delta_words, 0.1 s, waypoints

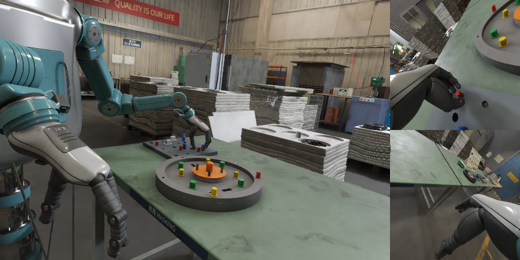R -131 205 289, 0 100 0, 94 0 -34, 96, tips 15 -12 123, 21 106 124, 4 106 125. L 43 302 1045, -1 100 0, -100 -1 -2, 22, tips 15 -28 124, 24 -66 125, 6 -65 125. Base. Camera 342, 2 21 98, 100 -9 0

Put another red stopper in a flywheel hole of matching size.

R up 1 L right 0 tipaway 0 close 1t500498500i500502500m500503500 B500500500
